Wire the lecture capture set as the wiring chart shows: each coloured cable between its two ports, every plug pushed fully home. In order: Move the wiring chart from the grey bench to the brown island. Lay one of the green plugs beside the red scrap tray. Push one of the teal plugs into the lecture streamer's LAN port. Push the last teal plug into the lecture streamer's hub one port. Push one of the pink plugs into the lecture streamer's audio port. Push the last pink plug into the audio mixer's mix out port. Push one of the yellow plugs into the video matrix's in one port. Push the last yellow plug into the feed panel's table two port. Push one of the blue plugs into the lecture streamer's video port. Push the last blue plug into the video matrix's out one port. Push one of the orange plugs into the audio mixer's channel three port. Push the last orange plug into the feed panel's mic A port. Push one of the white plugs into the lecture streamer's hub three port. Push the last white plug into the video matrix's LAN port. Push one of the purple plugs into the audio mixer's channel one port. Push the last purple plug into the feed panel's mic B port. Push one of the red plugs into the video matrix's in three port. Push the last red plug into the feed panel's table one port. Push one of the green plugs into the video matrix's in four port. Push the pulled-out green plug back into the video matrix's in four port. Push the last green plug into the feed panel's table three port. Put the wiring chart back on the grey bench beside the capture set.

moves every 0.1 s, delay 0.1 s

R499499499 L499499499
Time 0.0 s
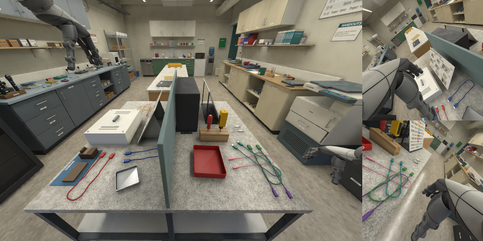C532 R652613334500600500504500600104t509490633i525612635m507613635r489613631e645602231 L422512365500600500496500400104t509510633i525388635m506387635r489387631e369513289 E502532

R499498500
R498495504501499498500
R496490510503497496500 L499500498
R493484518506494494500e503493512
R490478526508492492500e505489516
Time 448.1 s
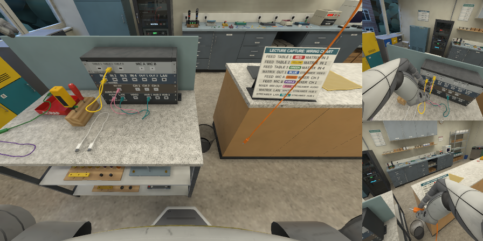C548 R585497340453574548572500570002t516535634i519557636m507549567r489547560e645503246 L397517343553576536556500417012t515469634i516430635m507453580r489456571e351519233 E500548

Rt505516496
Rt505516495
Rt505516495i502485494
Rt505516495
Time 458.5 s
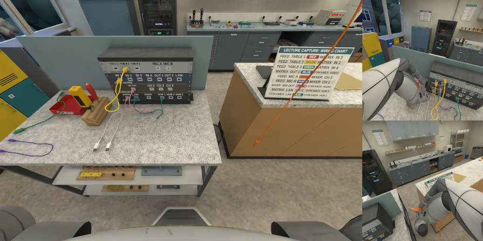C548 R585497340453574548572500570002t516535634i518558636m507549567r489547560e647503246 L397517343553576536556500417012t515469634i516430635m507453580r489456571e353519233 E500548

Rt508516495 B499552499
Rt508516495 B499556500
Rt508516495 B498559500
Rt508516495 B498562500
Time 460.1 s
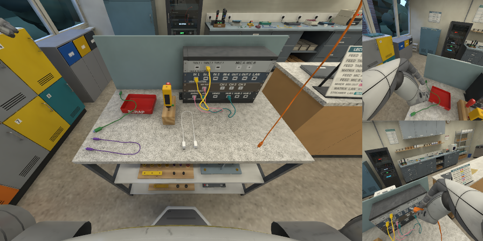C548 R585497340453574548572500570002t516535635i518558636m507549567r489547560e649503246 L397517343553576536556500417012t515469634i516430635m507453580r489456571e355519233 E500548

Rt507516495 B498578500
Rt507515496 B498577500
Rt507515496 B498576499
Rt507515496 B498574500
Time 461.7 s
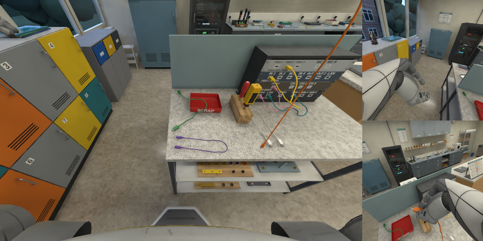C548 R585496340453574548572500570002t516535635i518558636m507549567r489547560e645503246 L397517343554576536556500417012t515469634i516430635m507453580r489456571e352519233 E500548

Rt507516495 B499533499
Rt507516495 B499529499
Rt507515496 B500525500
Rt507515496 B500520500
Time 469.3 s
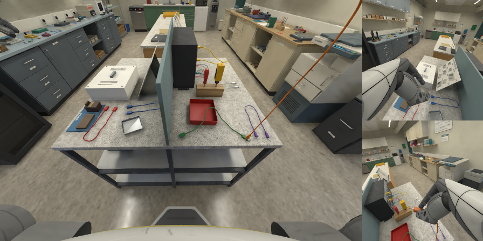C548 R585497340453574548572500570002t516535635i518558636m507548567r489547560e645503245 L397517343553576536556500417012t515469634i516430635m507453580r489456571e351519233 E500548

Rt507516496
Rt507516495
Rt507516495
Rt507516495
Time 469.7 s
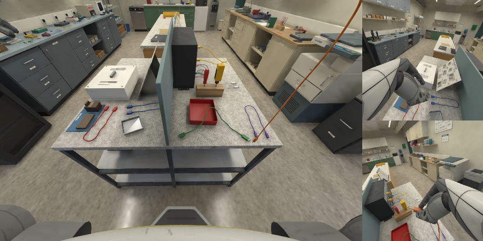C548 R585497340453574548572500570002t516535635i518558636m507548567r489547560e645503246 L397517343554576536556500417012t515469634i516430635m507453580r489456571e351519233 E500548

Rt507516495
Rt507516495
Rt507516495
Rt507516495
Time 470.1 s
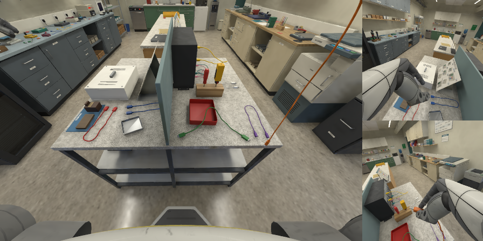C548 R585497340453574548572500570001t516535635i518558636m507548567r489547560e645503246 L397517343553576536556500417012t515469634i516430635m507453580r489456571e351519233 E500548

Rt507516495
Rt507516495
Rt507516495
Rt507516495
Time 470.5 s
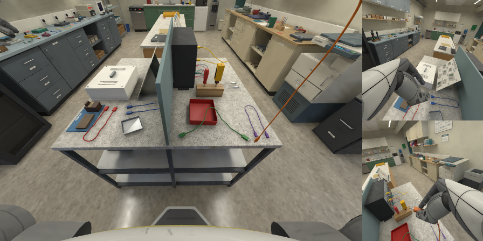C548 R585497340453574548572500570001t516535635i518558636m507548567r489547560e645503245 L397517343553576536556500417012t515469634i516430635m507453580r489456571e351519233 E500548

Rt507516495
Rt507516495
Rt507516495
Rt507516495
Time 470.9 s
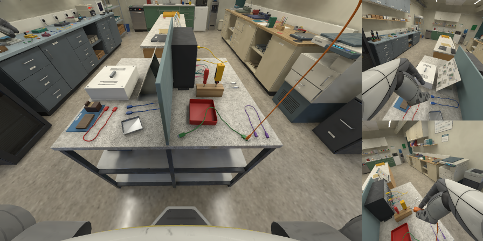C548 R585497340453574548572500570001t516535635i518558636m507548567r489547560e645503245 L397517343553576536556500417012t515469634i516430635m507453580r489456571e351519233 E500548

Rt507516496
Rt507516496
Rt507516495
Rt507516495
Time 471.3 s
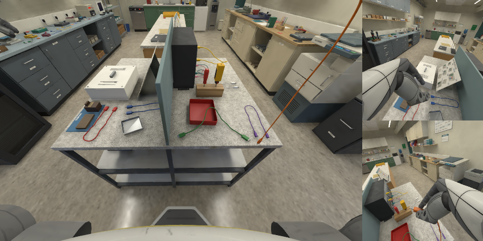C548 R585497340453574548572500570002t516535635i518558636m507548567r489547560e645503245 L397517343553576536556500417012t515469634i516430635m507453580r489456571e351519233 E500548

Rt507516495
Rt507516495
Rt507516495
Rt507516495
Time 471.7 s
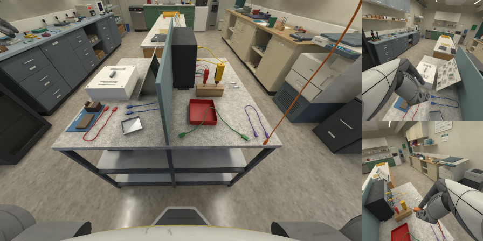C548 R585497340453574548572500570001t516535635i518558636m507548567r489547560e645503245 L397517343553576536556500417012t515469634i516430635m507453580r489456571e351519233 E500548

Rt506516495
Rt506516495
Rt506516495
Rt506516495
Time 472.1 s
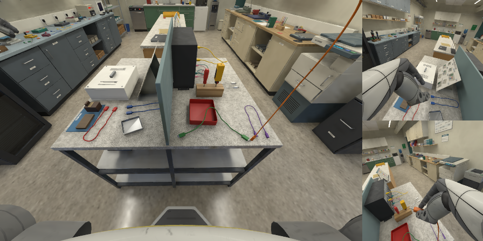C548 R585497340453574548572500570002t516535635i518558636m507548567r489547560e645503245 L397517343553576536556500417012t515469634i516430635m507453580r489456571e351519233 E500548

Rt506516495
Rt506516495
Rt506516495
Rt506516495
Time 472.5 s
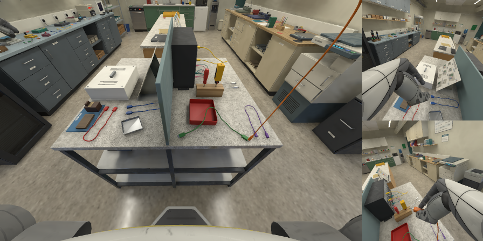C548 R585497340453574548572500570002t516535635i518558636m507548567r489547560e645503245 L397517343553576536556500417012t515469634i516430635m507453580r489456571e351519233 E500548

Rt506516495
Rt506516495
Rt506516495
Rt506516495
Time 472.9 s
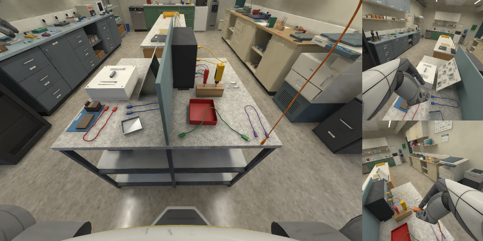C548 R585497340453574548572500570002t516535635i518558636m507548567r489547560e645503245 L397517343553576536556500417012t515469634i516430635m507453580r489456571e351519233 E500548

Rt506516496
Rt506516496
Rt506516495
Rt506516495
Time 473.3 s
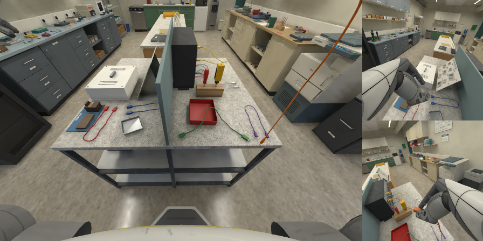C548 R585497340453574548572500570002t516535635i518558636m507548567r489547560e645503245 L397517343553576536556500417012t515469634i516430635m507453580r489456571e351519233 E500548

Rt506516495
Rt506516495
Rt506516495
Rt506516495
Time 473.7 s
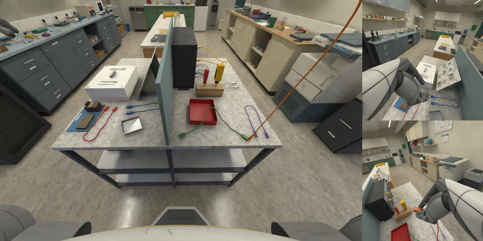C548 R585497340453574548572500570002t516535635i518558636m507548567r489547560e645503245 L397517343553576536556500417012t515469634i516430635m507453580r489456571e351519233 E500548

Rt506516495
Rt506516495
Rt506516495
Rt506516495
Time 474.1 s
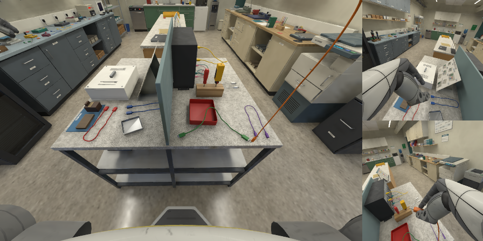C548 R585497340453574548572500570002t516535635i518558636m507548567r489547560e645503245 L397517343553576536556500417012t515469634i516430635m507453580r489456571e351519233 E500548

Rt506516495
Rt506516495
Rt506516495
Rt506516495
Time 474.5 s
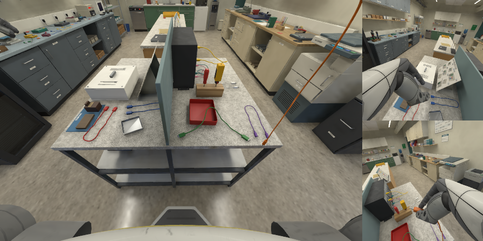C548 R585497340453574548572500570002t516535635i518558636m507548567r489547560e645503245 L397517343553576536556500417012t515469634i516430635m507453580r489456571e351519233 E500548

Rt506516495
Rt506516495
Rt506516495
Rt506516495
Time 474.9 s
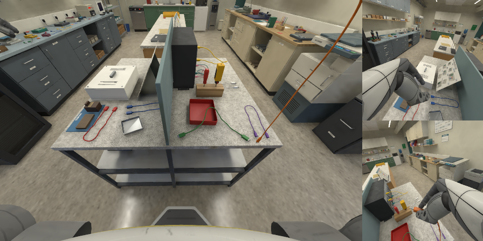C548 R585497340453574548572500570002t516535635i518558636m507548567r489547560e645503245 L397517343553576536556500417012t515469634i516430635m507453580r489456571e351519233 E500548

Rt506516495
Rt506516495
Rt506516495
Rt506516495
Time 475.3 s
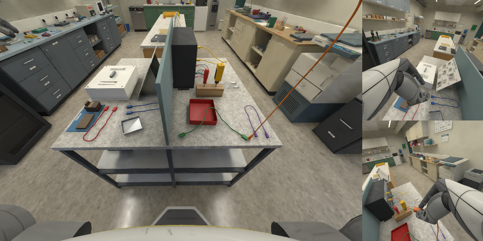C548 R585497340453574548572500570002t516535635i518558636m507548567r489547560e645503245 L397517343553576536556500417012t515469634i516430635m507453580r489456571e351519233 E500548

Rt506516496
Rt506516496
Rt506516495
Rt506516495
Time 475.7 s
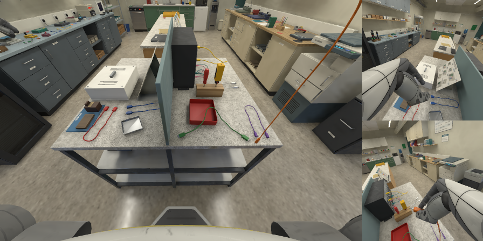C548 R585497340453574548572500570002t516535635i518558636m507548567r489547560e645503245 L397517343553576536556500417012t515469634i516430635m507453580r489456571e351519233 E500548

Rt506516495
Rt506516495
Rt506516495
Rt506516495
